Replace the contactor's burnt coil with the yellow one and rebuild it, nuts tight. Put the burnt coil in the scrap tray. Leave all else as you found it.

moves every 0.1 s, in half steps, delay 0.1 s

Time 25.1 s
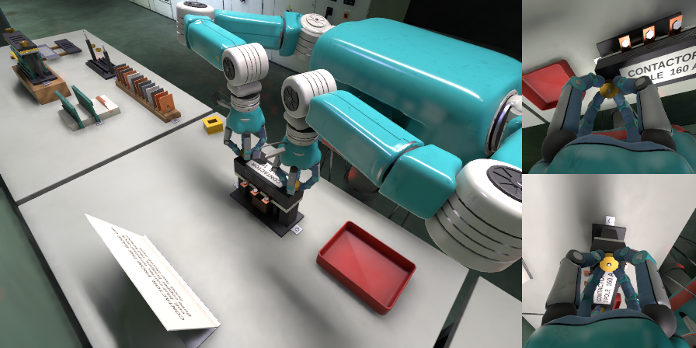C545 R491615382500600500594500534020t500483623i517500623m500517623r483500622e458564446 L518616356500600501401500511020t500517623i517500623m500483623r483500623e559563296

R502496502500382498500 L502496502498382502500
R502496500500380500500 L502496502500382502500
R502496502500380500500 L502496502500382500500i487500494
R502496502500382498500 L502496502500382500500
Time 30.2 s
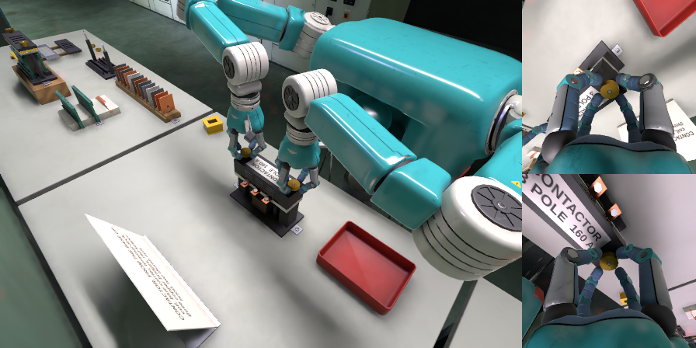C545 R491614382500600500427500568031t500478623i523500623m500522623r478500623e460550447 L518615356500600500571500429031t500523623i522500623m500478623r477500623e558571297

hold
hold
R502498500500488500500t500507500i493500500m500496500r505500500 Lt500495500i496500500m500504500r505500500
R502498500500472500500t500509500i491500500 L502496500500498500500
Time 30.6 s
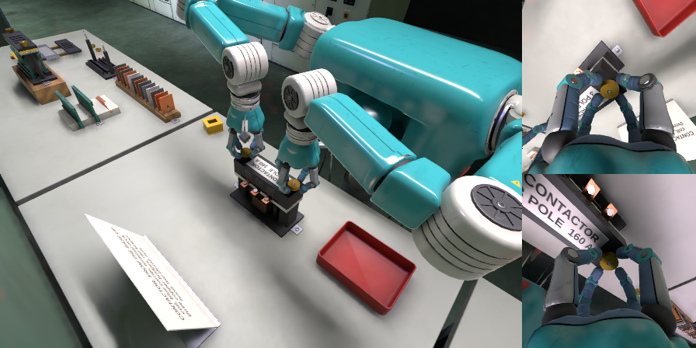C545 R491614382500600500426500567029t500479623i522500623m500522623r478500623e460551447 L518615356500600500571500429030t500522623i522500623m500478623r478500623e558571297

R502498500500436500500t500504500i496500500m500496500r505500500e500500498 L502496500500488500500t500495500m500505500r505500500
R500496502500402500500t500499500i501500500m500496500r505500500 L500498500500472500500t500495500i496500500m500505500r505500500
R502496504500386498500t500503499i496500499m500497499r503500499 L502498502500436500500t500495500i496500501m500502500r501500500
R502498502500382498500t500509497i488500495m500491496r510500495 L502498502500402502500t500500499i498500501m500500499
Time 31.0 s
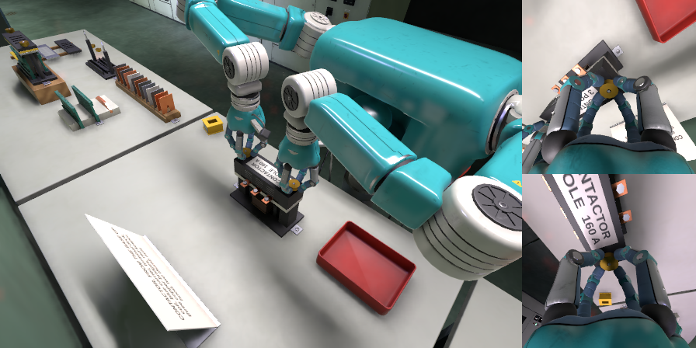C545 R491614382500600500401500511024t500482623i519500624m500519623r482500624e460552447 L518615356500600500586500449022t500517624i518500623m500482624r482500624e559570297

R500498500500382498500t500512495i483500492m500487493r513500493 L502498502500388502500t500494497i494500497m500509496r509500496
R500498500500382500500 L500498502500384500500t500489494i486500492m500516492r517500491
R502498500500382500500e498510498 L500496502500382500500t500485492i481500488m500522489r522500488
R502496500500380498500i484500492m500487494r513500493 L502496502500380502500
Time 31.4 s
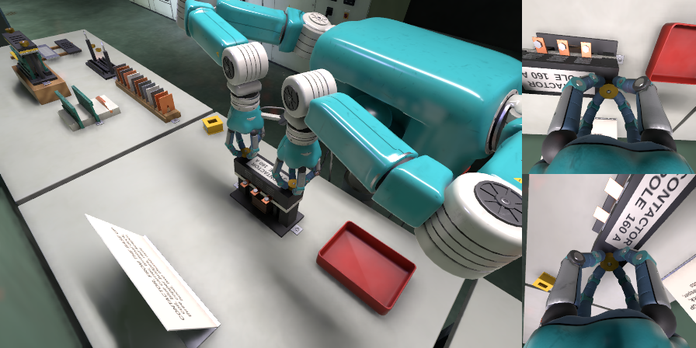C545 R491614382500600500428500431021t500484623i517500623m500518622r483500623e459556446 L518616356500600500595500530020t500516623i516500623m500483623r483500623e559569297

R502496500500382498500 L502496500500382502500i483500490m500520490r520500489
R502496500500382500500t500512494i483500491m500485493r515500492 L502496500500384500500t500487493
R502496500500380500500t500513493i481500490m501483492r517500491e498510498 L502496500500382500500
R502496500500382498500t500512494i483500491m501485493r515500492 L502496500500382502500
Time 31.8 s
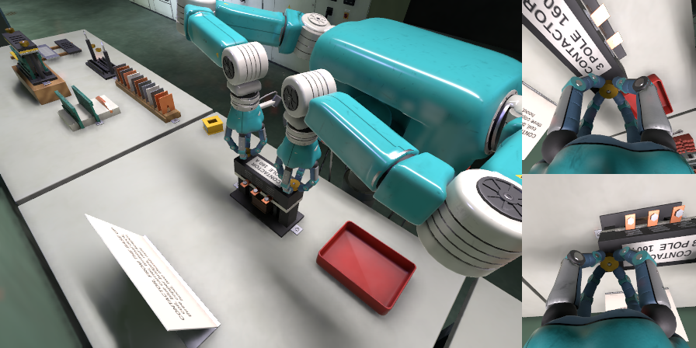C545 R490614382500600500507500400020t500484623i517500623m500518622r483500623e458559446 L518616356500600500538500592020t500516623i516500622m500483623r483500623e559567297

R504496500500382498500t500510495i484500493m501487494r513500494 L502496500500382502500
R504496500500382500500i485499493m501488494r512499494 L502496500500382500500
R504496500500382500500t500511494i484499492m501486493r514499493e500506496 L504496500500382500500
R504498502500382498500t500513493i481499490m501484492r516499491 L504496502500382502500
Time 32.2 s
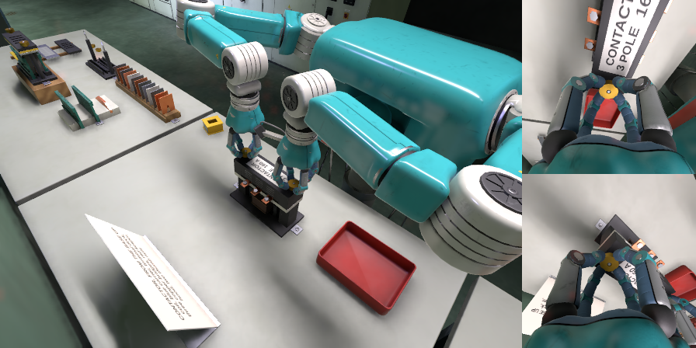C545 R490614382500600500581500441020t500484623i517500623m500518622r483500623e458561446 L517616356500600500454500589020t500516623i516500622m500483623r483500623e559566296

R504498502500382498500t500514493i480499489m501483491r518499491 L504496502500382502500
R504496502500380500500i480499489m501483491r518499491 L504496502500382500500
R504496502500382500500i480499489m501483491r517499491 L504496502500382500500
R504496502500382498500t500511494i483499491m501485492r515499492e500508498 L504496502500382500500
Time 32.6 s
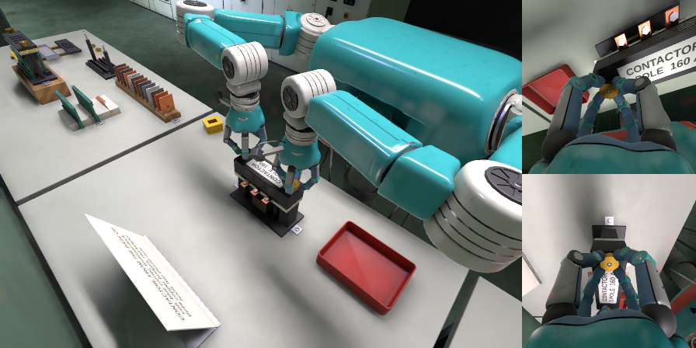C545 R490614382500600500597500524020t500484623i517500623m500517622r484500623e458564446 L517616356500600500402500521020t500516623i516500622m500483623r483500623e559563296

R504496502500382498500t500510495i485499492m501487494r513499494 L504496502500384500500
R504498502500380500500t500512494i483499491m501485493r515499493 L504496502500382500500
R504498502500382500500t500510495i485499493m501488494r512499494 L504496504498382502500
R502496502500382500500t500511494i483499491m501486493r514499493e500508498 L504496504498382502500
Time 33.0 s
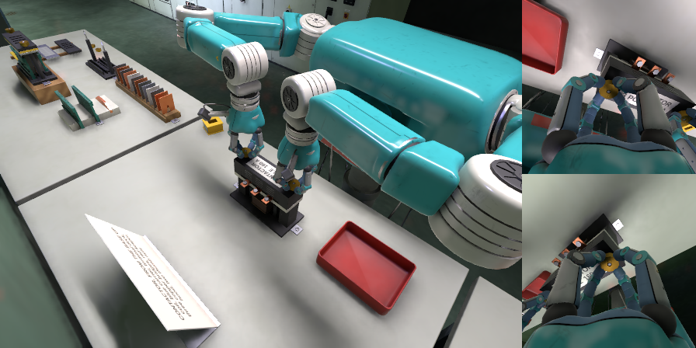C545 R491614381500600500544500590020t500484623i517500623m500518622r484500623e458566446 L518616356500600500421500439020t500516623i516500622m500483623r483500623e560561297

R502496504500382498500t500512494i481499490m501484492r516499492 L502496504500382500500
R502498502500390500500t500511495i483499492m502486493r514499493 L502496504502382500500
R502498502500430500500t500510495i485499493m502488494r512499494 L502496504500384500500
Ri485499493m502488494r512499494 L502496504500390502500
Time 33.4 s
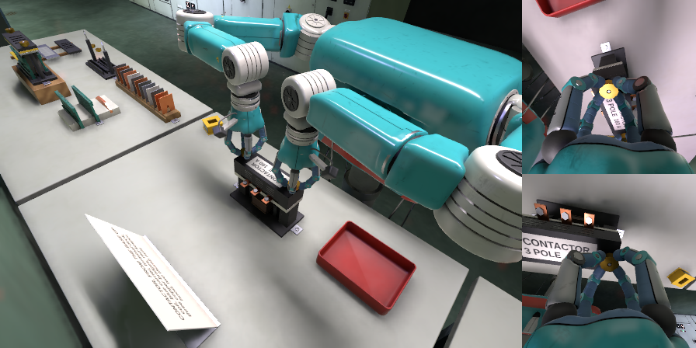C545 R491614381500600500473500596020t500484623i517500623m500518622r484500623e457568445 L518615356500600500495500400020t500516623i516500622m500483623r483500623e560558297

Ri485499492m502488494r512499494 L502496504500430502500
Ri485499492m502488494r512499494
Ri485499492m502487494r512499494
Ri485499493m502488494r512499494
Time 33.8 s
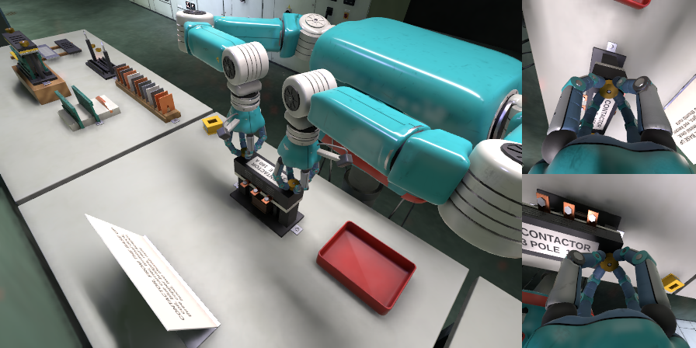C545 R491614381500600500471500596020t500484623i517500623m500518622r483500623e457568445 L518615356499600500526500403020t500516623i516500622m500483623r483500623e560557297

Rt500507497i489499495m502491496r509499496 Lt500490495i486500493m500515493r515500493
Rt500502499i496500499m501497499r503500499 L502496502500502500500t500497499i495500498m500505498r505500498
Rt500499500i501500500m500501500r499500500 L502496502500506500500t500501500i501500500m500499500r499500500
R502498502500502500500t500498500i502500500m500502500r498500500 L500496502500514500500t500502500i502500500m500498500r498500500
R502498502500504500500t500497500i503500500m500503500r497500500 L500498502500526500500t500503500i503500500m500497500r497500500
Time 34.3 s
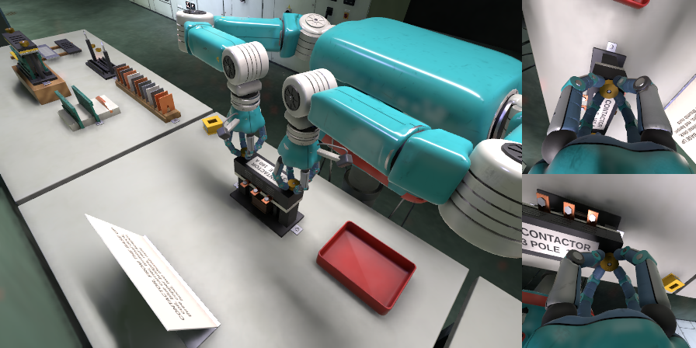C545 R491614382500600500472500596024t500482623i519500623m500519623r482500623e457568445 L518615356499600500521500402024t500518623i518500623m500481623r481500623e560557297

R502498502500512500500t500497500i503500500m500503500r497500500 L502498502500560500500t500503500i504500500m500497500r497500500
R500498502500524500500m500502500r497500500 L502498502500596498500
R500496502500560500500t500498500e500488504 L502498502498614498500t500502500i502500500m500498500
R502496502500596502500t500498500r498500500 L500496502500616500500t500502500i501500500r499500500
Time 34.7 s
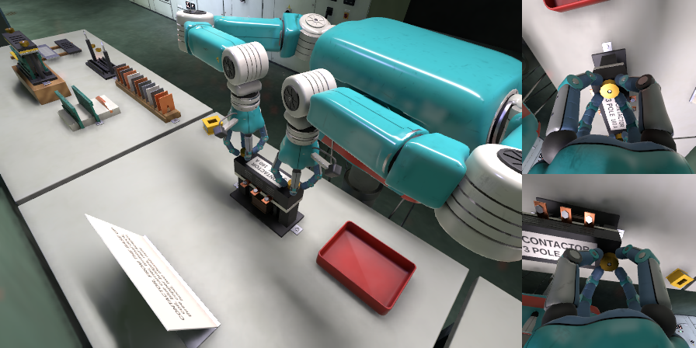C545 R491614382500600500495500600029t500479623i522500623m500522623r479500623e457567446 L518615356500600500461500408029t500521623i521500623m500479623r478500623e560559297

R502496502500614502500 L502496502500618500500i501500500m500499500
R502498500500618502500 L502498500500618500500
R500498500500618502500 L502498502500618500500r499500500
R500498500500618500500e502488500 L502498502500618500500
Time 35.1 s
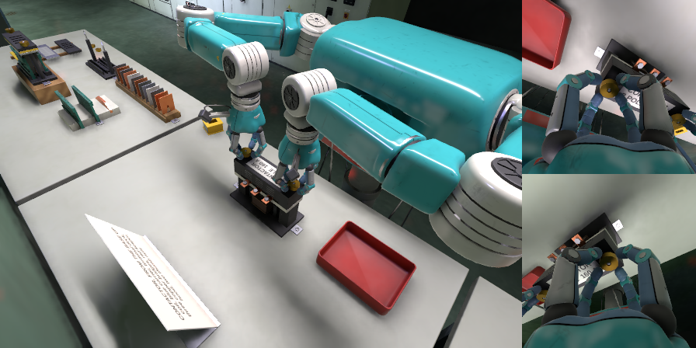C545 R491614382500600500572500570031t500478623i522500623m500522623r478500623e458565446 L518615356500600500405500470031t500523623i522500623m500478623r478500623e559562297

R502496502500618500500m500501500 L502498500500618500500
R502496502500618502500 L500498500500618500500
R502498502500618502500 L500496502500618500500
R502498502500618502500 L502496502498616500500
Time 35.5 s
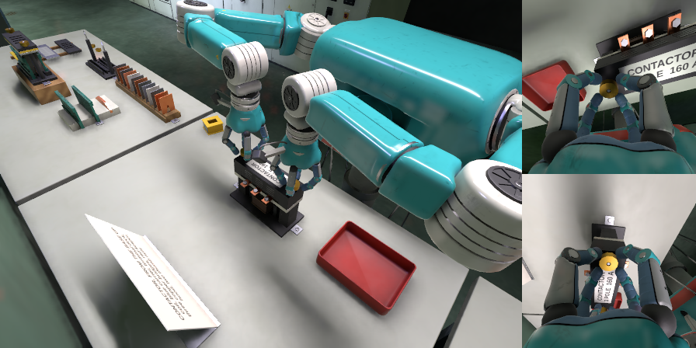C545 R491614382500600500599500489032t500478623i522500623m500523623r478500623e458563446 L518615356500600500416500554032t500523623i522500623m500478623r477500623e559564296

R502498502500618502500e502482502 L502498500498616500500
R502496502500620502500 L502498502500618498500
R500496500500618502500 L502498502500618498500
R500498500500618502500 L502498502500618500500
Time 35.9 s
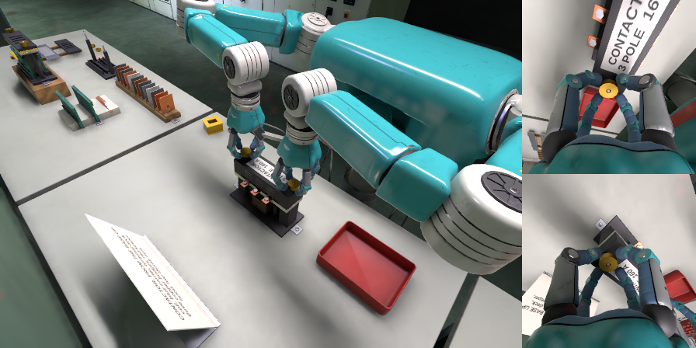C545 R491614382500600500556500417032t500478623i522500623m500523623r478500623e458560446 L518615356500600500487500599032t500523623i522500623m500478623r477500623e559566297

R500498502498618502500 L502498500500618500500
R502496502498618502500 L502496500500618500500
R502496502500618500500e502484504 L500496502500618498500
R502498500500618500500 L500498502500618498500
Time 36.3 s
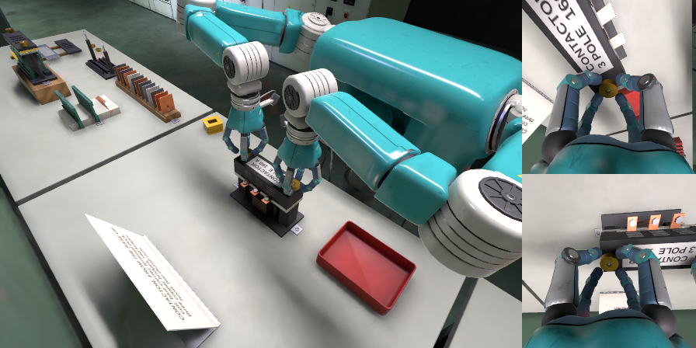C545 R491614382500600500472500404032t500478623i522500623m500523623r478500623e459557446 L518615356500600500567500574032t500523623i522500623m500478623r477500623e559568297

R502498500500618502500 L502498500500616500500
R502498502500618502500 L502498500500616500500
R502498502500620502500 L502498502500618500500
R500496502498618502500e504482502 L500498502500618500500
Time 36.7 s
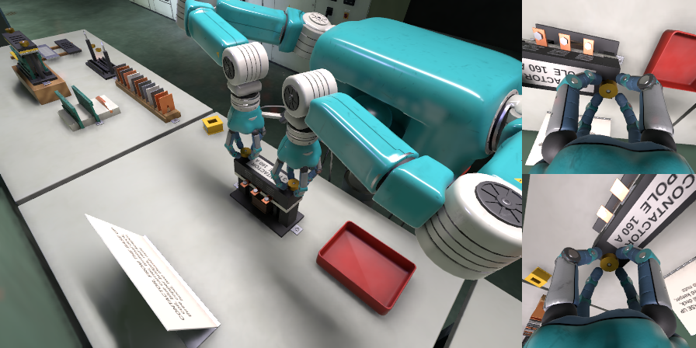C545 R491614382500600500408500460032t500478623i522500623m500523623r478500623e459555446 L518615356500600500600500497032t500523623i522500623m500478623r477500623e559570297

R500496500498618502500 L502496502500618500500
R502498502500618500500 L502496502500610498500
R502498502500620500500 L502498502498570500500
R500496502500610502500e506482500 L500498500498526500500
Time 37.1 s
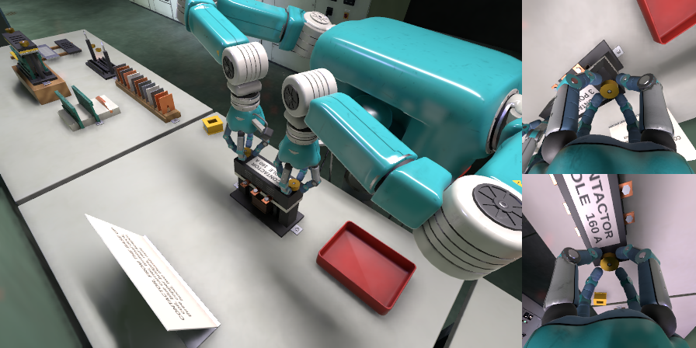C545 R491614382500600500411500545032t500478623i522500623m500523623r478500623e460552447 L518615356500600500573500431032t500523623i522500623m500478623r477500623e558570297

R502496500500568502500
R502498500500526500500
hold
hold
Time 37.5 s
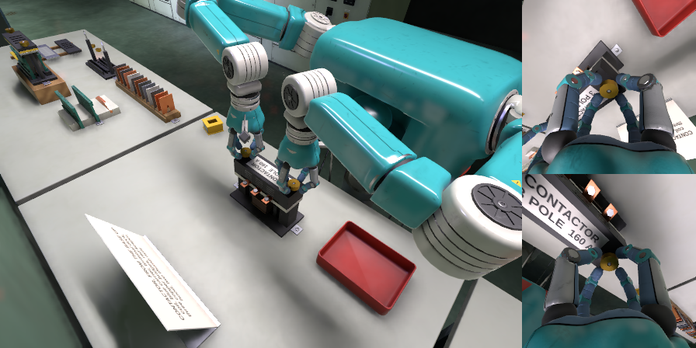C545 R491614382500600500429500570032t500478623i522500623m500523623r478500623e461550446 L518615356500600500571500430032t500523623i522500623m500478623r477500623e558570297

R502496502 L502498502
hold
R502496502498492500500t500505500i494500499m500493500r505500500 Lt500494500i496500500m500505500r506500500
R502498502498482500500m500491500
R502498500500456500500t500505500i494500500m500496500 L502498502500494500500t500494500i496500500m500505500r506500500
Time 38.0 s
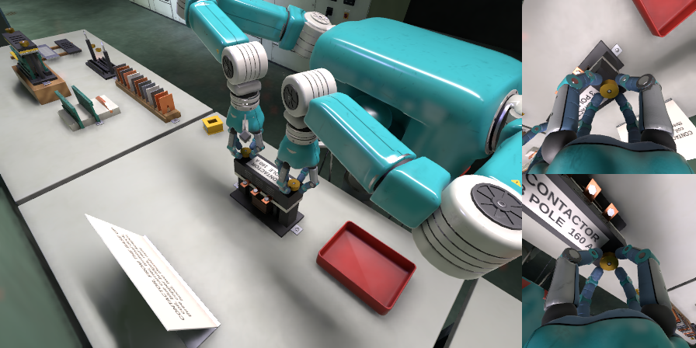C545 R491614382500600499424501565024t500481623i519500623m500519623r480500623e460550447 L518615356500600500571500430025t500519624i520500623m500480623r480500624e558570297

R502498500500418500500t500505500i501500500m500495500r505500500 L502498502500484500500t500499499i495500500m500506499r506500499
R502498502500392500500t500500499i501500500m500501500r505500500 L502496502500456500500t500500499m500501499r501500499
R502498502500384500500t500504498i493500497m500493497r505500498 L502496502500418500500i498500500
R502498502500382500500t500509495i485500493m500486493r511500494e498510498 L502498500500392502500t500493498i494500497m500508497r510500496
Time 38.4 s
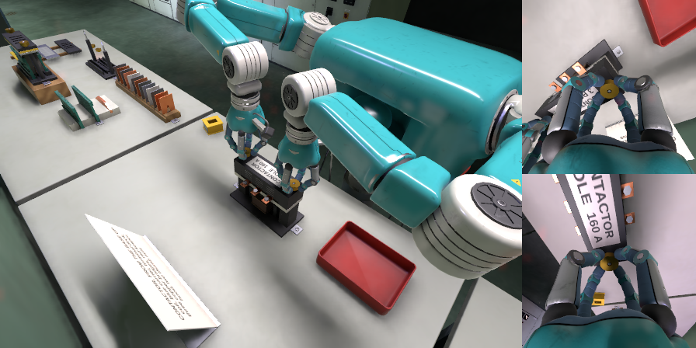C545 R491614382500600500400500500023t500482623i519500623m500518624r483500624e460553447 L518615356500600500590500457024t500519623i517500624m500482623r481500624e558570297

R502498500500382498500t500510495i483500492m500484492r513500493 L502498500500384502500t500487495i487500493m500516493r518500492
R502496500500382498500 L502496500500382502500t500486494i484500491m500518491r520500490
R502496500500382498500t500509496 L502496502500382502500t500490495i487500493m500515493r516500492
R502496500500382500500t500510496i484500493m500484492r514500493 L502496502500382502500
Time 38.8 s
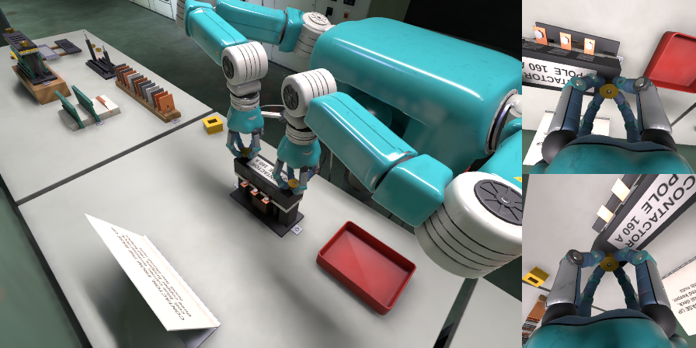C545 R491614382500600500436500424020t500483623i517500623m500517623r483500623e459556447 L518615356500600500591500541020t500516623i516500623m500483623r483500623e559569297

R502496502500382500500t500510495i484500492r514500492e498508500 L502496500500382500500
R504496502500382500500t500511494i483500491m500482491r515500491 L502496500500384500500
R504496502500380500500i482500491r516500492 L502496502500382502500
R504496502502382498500r516500492 L502496502500382502500
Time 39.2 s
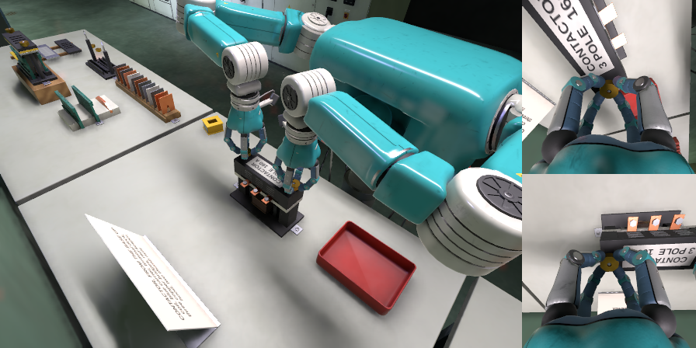C545 R490614382500600499517499402020t500484622i517500623m500517623r484500622e458559447 L518615356500600500528500596020t500517623i517500623m500483623r483500623e559567297

R504496502502382498500t500512494i480500489m501480489r518500490 L502496502500382502500
R502496502500380500500e500506498 L504496502500382502500
R502496502500382500500m501480489 L504496502500384502500
R504496502500382500500m501480489r518501490 L502498502500384500500
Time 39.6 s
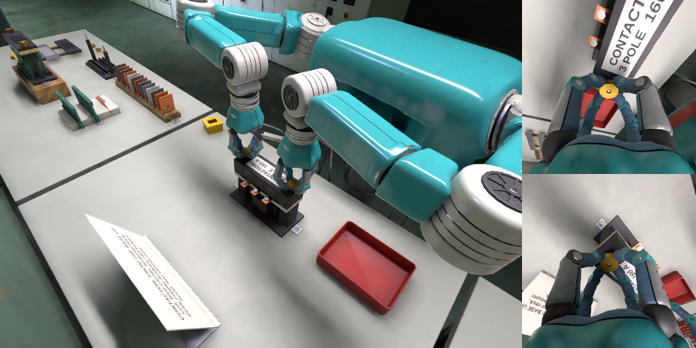C545 R490614382500600500587500450020t500484622i517500623m500517623r484500622e458561446 L518615356499600500445500583020t500517623i517500623m500483623r483500623e559565296

R502496502500380498500 L502498502500382500500t500489495i485500493m499516492r517500492
R502496502500380498500 L502496502500382500500t500490496i487500494m499514493r515500493
R502496502500382500500e500506498 L504496502500382502500
R502496502500382500500 L502498502500382502500m499514493
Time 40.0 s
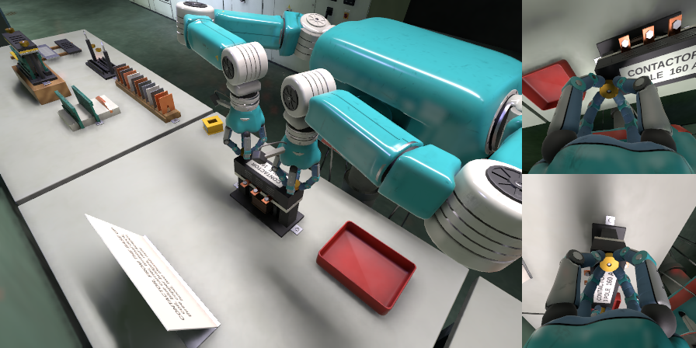C545 R490614382500600500594500535020t500484622i517500623m500517623r484500622e458564446 L518615356500600500401500511020t500517623i517500623m500483623r483500623e559563296

R502496502500382500500 L502498502500382500500t500490495m499514493
R502496502500382498500 L502496502500382500500m499514493
R502496502500382498500 L502498502500382500500i487500493m499514493
R502496502500382500500e498506502 L502498502500384500500m499514493
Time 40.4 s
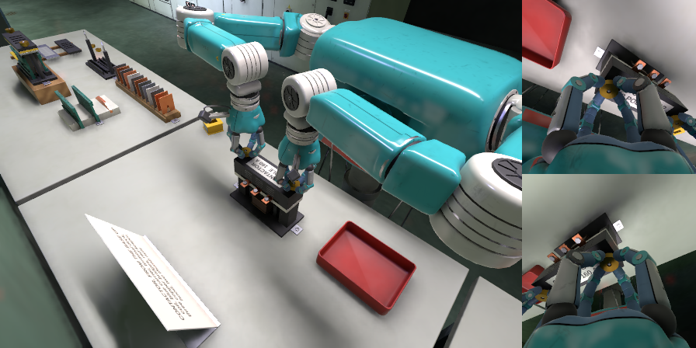C545 R491614382500600500534500594020t500483622i517500623m500517623r484500622e457567446 L518615356500600500427500432020t500517623i517500623m500483623r483500623e560561297

R502496502500382500500 L502496502500382500500m499514493
R502496502500408500500 L502496502500382500500m499514493
R502496502500454500500 L502498502500382500500
L502498502500408500500
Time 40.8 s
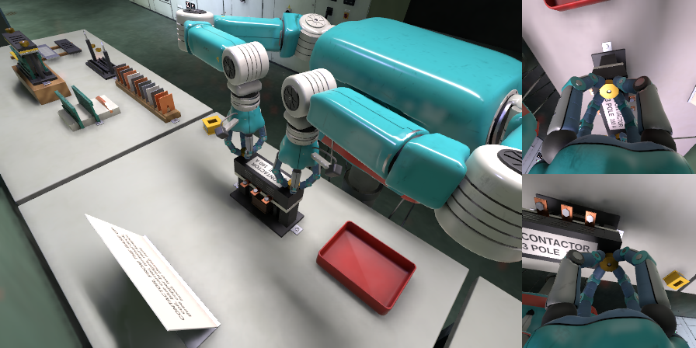C545 R491614382500600500471500596020t500483623i517500623m500517623r484500622e457568445 L518615356500600500505500400020t500517623i516500622m500483623r483500623e560558297

L502496502500454500500
hold
hold
Rt500509495i485501492m501485492r514501493 L502498502500502500500t500492497i490500496m499511496r512500495
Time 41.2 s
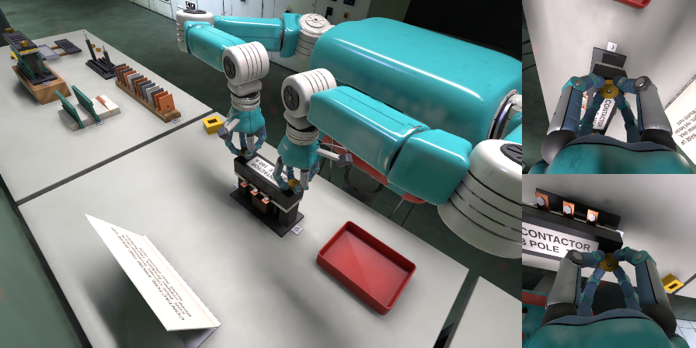C545 R491614382500600500471500596020t500483622i517500623m500517623r484500622e457568445 L518615356500600500525500403020t500517623i516500622m500483623r483500623e560557297

Rt500503499i495500498m500495498r505500498 L500498502498506500500t500497499i497500499m500504499r504500499
R502496502500502500500t500499500i501500500m500501500r499500500 L500498502498512500500t500501500i501500500m500499500r499500500
R500496502500506500500t500498500i502500500m500502500r498500500 L502498502500526500500t500502500i502500500m500498500r498500500
R500498502500512500500t500497500i503500500m500503500r497500500 L502498502500562500500t500503499i503500499m500497499r497500499
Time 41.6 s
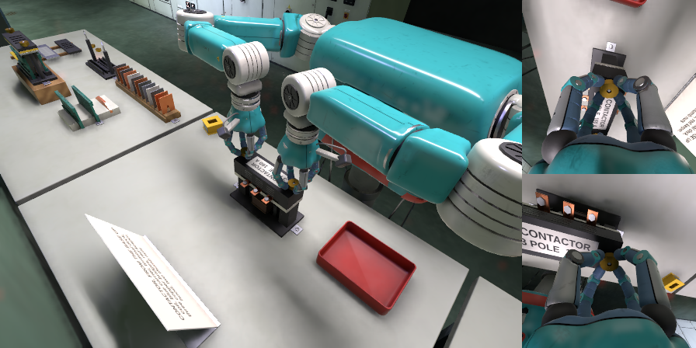C545 R491614382500600500473500596024t500481623i519500623m500519623r482500623e457568445 L518615356500600500515500401024t500519624i518500623m500482623r481500624e560557297

R502498500500524500500t500497500m500503500r497500500 L502498500500598500500t500504500i504500500m500496500r496500500
R502498500500562500500 L502498502500614498500t500503500i503500500
R502496500500598500500i502500500m500502500r498500500 L500496502500620498500t500502500i501500500m500498500r497500500
R500496502500614502500t500499500r498500500e500484504 L500496502500620500500i501500500
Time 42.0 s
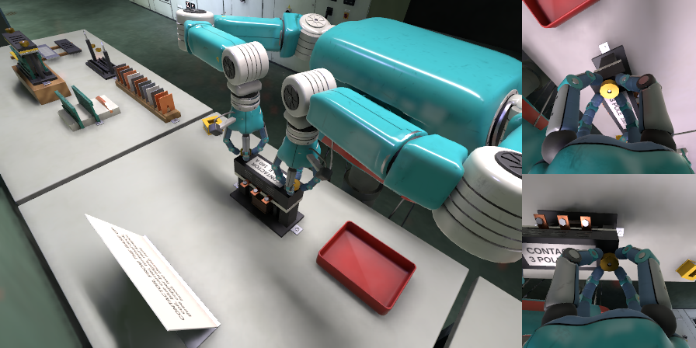C545 R491614381500600500516500599029t500479623i521500623m500521623r479500623e457567445 L518615356500600500440500420030t500522623i521500623m500478623r478500624e560560297

R500498502500620502500t500499500m500501500 L502498502500620500500m500499500r499500500
R502498502500622502500m500501500 L502498500500620500500
R502498502500620502500 L502498500500620500500
R502498502500620502500 L502498502500620500500
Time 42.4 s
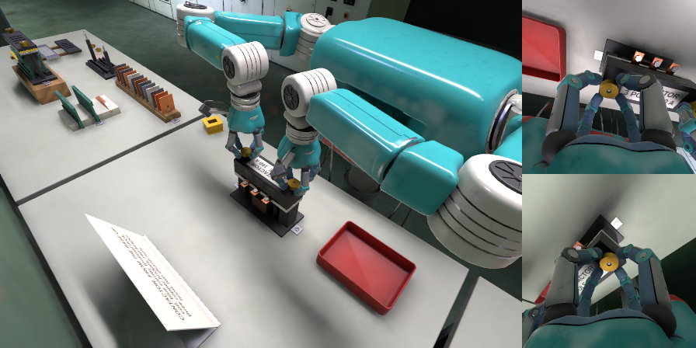C545 R491614382500600500586500551031t500478623i522500623m500522623r478500623e458564446 L518615356500600500400500495031t500522623i522500623m500478623r477500624e559563297

R502498502500620500500e502486502 L502496502500620498500i501500500
R502496502498620500500 L502496500500620498500
R500496500500620502500 L502498500500620500500
R500498500500620502500 L500498502500620500500
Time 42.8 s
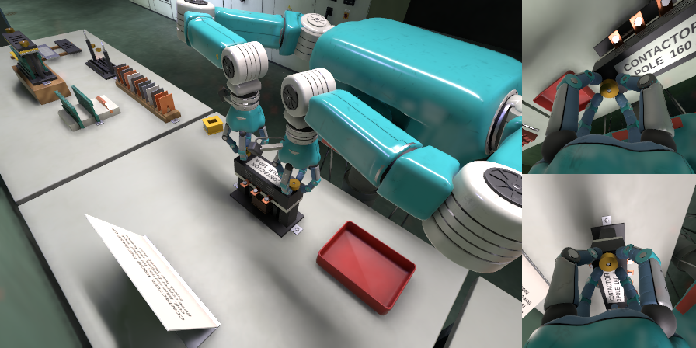C545 R491614382500600500594500465031t500478623i522500623m500522623r478500623e458562446 L518615356500600500433500574031t500522623i523500623m500478623r477500624e559565296

R502498500500620502500 L500498502500620500500
R502498502500620502500e502482502 L502498502500620500500
R502496502500620502500 L502498502500620500500
R502496502500620502500 L502496502500620500500
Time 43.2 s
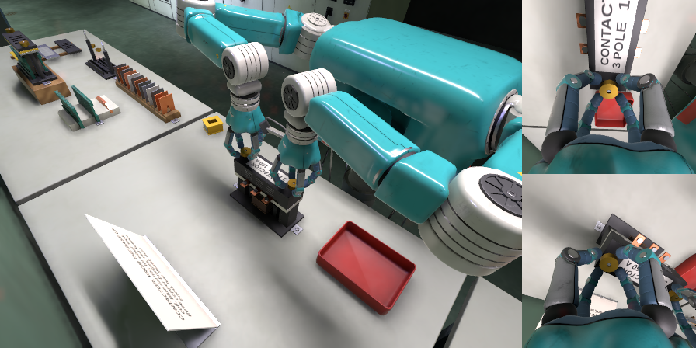C545 R491614382500600500532500405031t500478623i522500623m500522623r478500623e458559446 L518615356500600500515500599031t500522623i523500623m500478623r477500624e559567297

R502498502498620500500 L502496502500620498500
R500498502498620500500 L502498500500620498500
R500496502500620500500 L500498500500620500500
R502496500500620502500e504484498 L500498500500620500500
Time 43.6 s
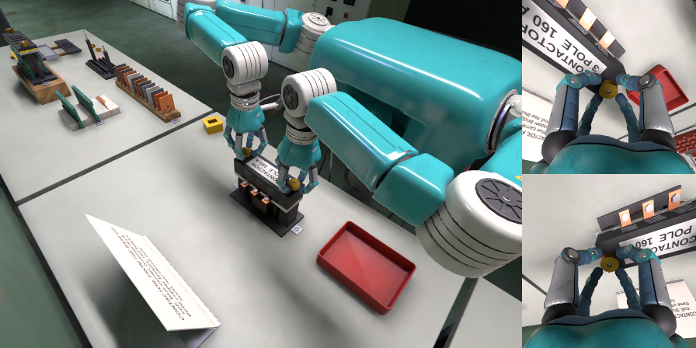C545 R491614382500600500447500415031t500478623i522500623m500522623r478500623e459557447 L518615356500600500586500550031t500522623i523500623m500478623r477500624e559569297

R502498500500618502500 L502498502500618500500
R502498502500620502500 L502496502500620500500
R502498502500620500500e504482502 L502496502500612500500
R502498502500620500500 L502498500500570500500
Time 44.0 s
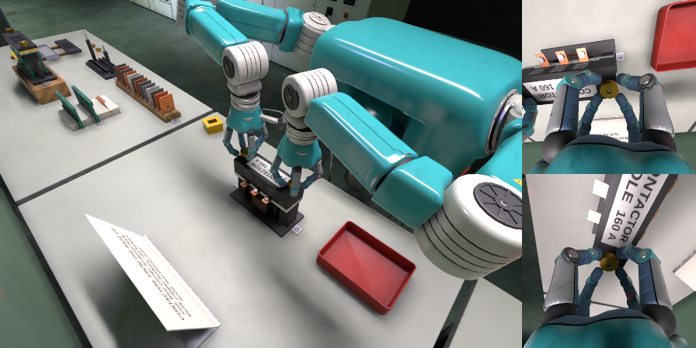C545 R491614382500600500401500487031t500478623i522500623m500522623r478500623e460553447 L518615356500600500595501467031t500522623i523500623m500478623r477500624e559570297

R500496500500612502500 L502498500498526500500
R500496500500570502500
R502498502500526500500
R502498502
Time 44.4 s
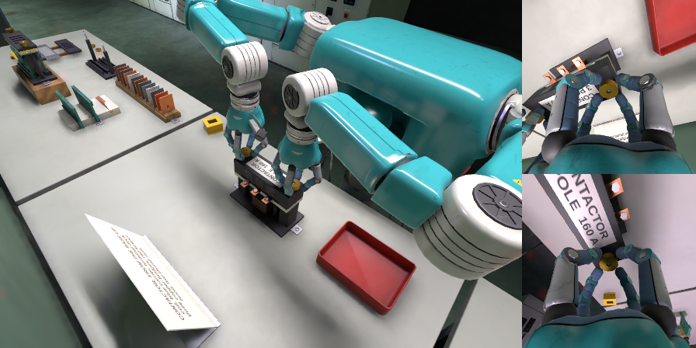C545 R491614382500600500408500540031t500478623i522500623m500522623r478500623e460551447 L518615356499600500590500457031t500522623i523500623m500478623r477500624e559570297

hold
Rt500504500i496500500m500496500r503500500 Lt500496500i497500500m500504500r505500499
R502496502500488500500t500505500i495500500m500495500r504500500 Lt500495500i491500500m500505500r506500499
R502496502500472500500i495500500m500495500 L502498502500498500500t500495500i496500500m500505500r506500500
R502498502500436500500t500505500i495500500m500495500r504500500 L502498502500490500500t500495500i495500500m500505500r505500500
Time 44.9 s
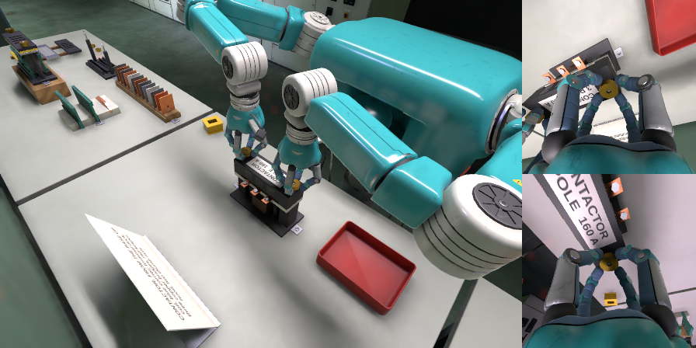C545 R491614382500600500406500534025t500481623i520500623m500519623r480500623e460552447 L518615356500600500590500457025t500519623i519500623m500481623r481500623e559570297

R502498500500400500500t500499500i500500499m500499500r504500501 L502498502500474500500t500499499i498500499m500502499r501500499
R502498500500384500500t500501499i498500499m500498499r501500500e496512500 L500498502500436500500t500494497i490500496m500509496r509500496
R500498502500380498500t500506497i490500496m500490496r508500496 L500498502500400500500t500489494i484500491m500516491r516500491
R502498502500380498500t500512495i483500493m500484492r514500492 L502498502500384502500t500486492i480500489m500520489r519500489
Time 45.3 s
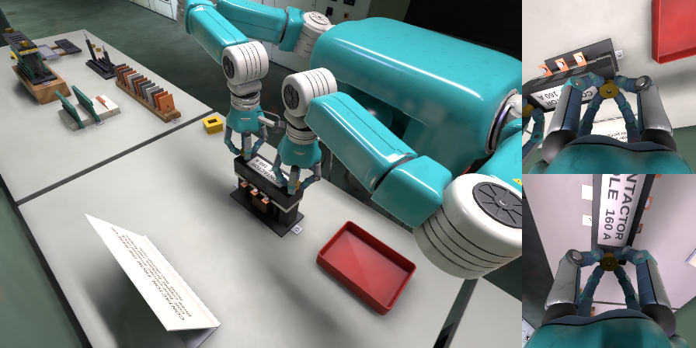C545 R491614382500600500407500464024t500481623i519500623m500519624r481500624e459554446 L518615356500600500599500489022t500518623i517500623m500482623r482500623e558569297

R502498500500380498500i484500493 L502496502500380502500t500487493i481500490m500519490
R502498502500380500500e498512498 L502496502500380502500r518500491
R502498502500380500500i486500493 L502496500500380502500
R502496502500380498500 L502496500500380502500
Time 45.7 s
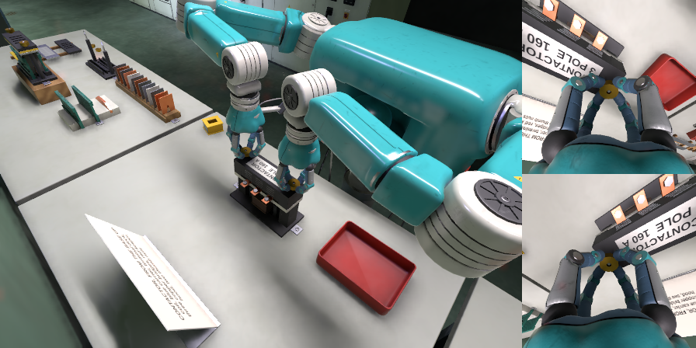C545 R491614382500600500469500405021t500483623i517500623m500517623r483500623e459558446 L518615356500600500572500570020t500516622i517500622m500483622r483500622e559568297

R502496502500378498500e498510500 L502496502500378500500
R502498500500380500500 L502496502500380500500
R502498500500380500500 L502496502500380502500
R502496502500380498500 L502496502500380502500
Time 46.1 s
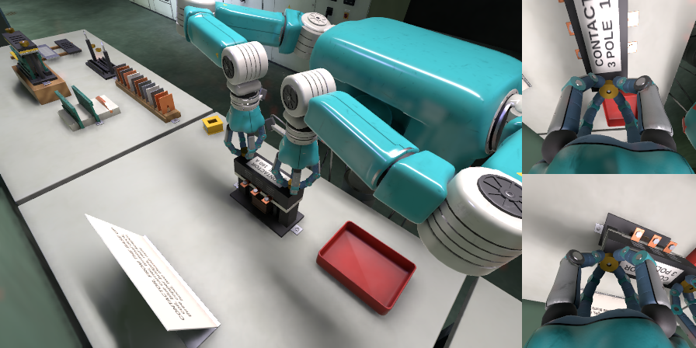C545 R491614382500600500554500416021t500483623i517500623m500517623r483500622e458560446 L518615356500600500491500600020t500516622i517500622m500483622r483500622e559566297

R502498502500380498500t500511495i484500492m500484492r515500493 L502496502500380502500
R502498502500380500500t500512494i482500491m500482491r516500492e500506498 L502496502500380500500
R502496500500380500500t500513493i480500489m500480489r518500490 L502496502500380500500
R502496500500380500500 L502498500500380502500
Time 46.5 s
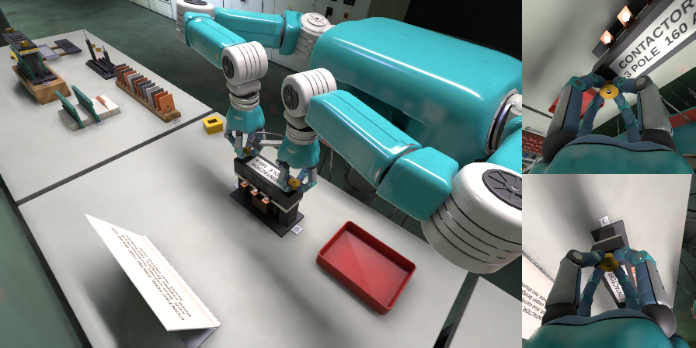C545 R491614382500600500599500488021t500483623i517500623m500517623r483500622e458563446 L518615356500600500417500556020t500516622i517500622m500483622r483500622e559565297

R502498502500378498500 L502498502500380502500
R502498502500380498500i481500490 L502496502500380500500
R502496502500380500500e500506498 L502496502500378500500
R502496502500380500500 L502496502500380500500
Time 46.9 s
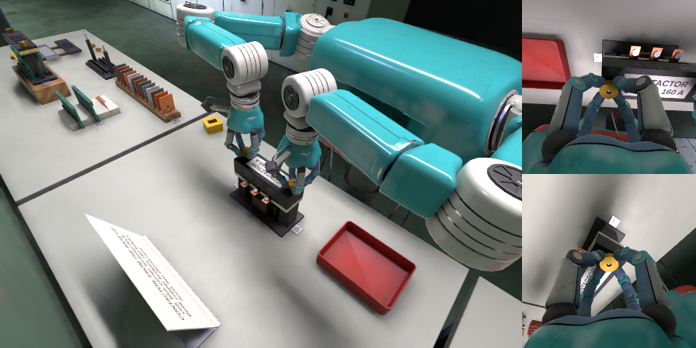C545 R490614382500600500572500570020t500483623i517500623m500517623r483500622e458565446 L518615356500600500404500471020t500516622i517500622m500483622r483500622e559562297

R502494502500380498500 L502496502500382500500
R502494502500380498500 L502496502500380500500
R502494502500388500500 L502494502498380502500
R502494500500428500500e500502498 L502494502498380502500
